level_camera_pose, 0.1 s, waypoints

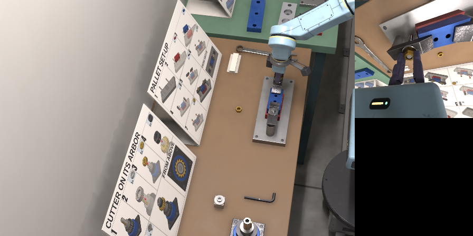R 236 1503 1243, -1 100 0, -33 0 -94, 18. Base. Camera 1617, -6 81 59, 100 7 0
R559876561499600500467500406018 B500500500

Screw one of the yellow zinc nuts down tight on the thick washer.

R558876562500600501417500445000 B500501500
